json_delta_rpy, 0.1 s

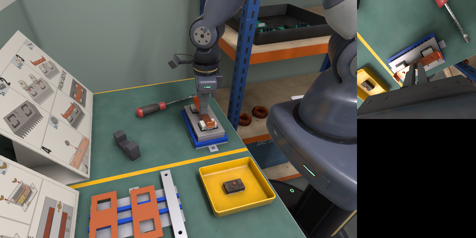R 307 -192 76, 0 0 -100, -27 -96 -1, 9. Base. Camera 510 293 471, -19 -74 -64, -96 28 -3

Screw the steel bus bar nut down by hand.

{"arm": {"position": {"x": 0.0, "y": 0.0, "z": 0.5}, "rotation": {"roll": -0.1, "pitch": -0.1, "yaw": -0.2}, "grip": 0.22}}
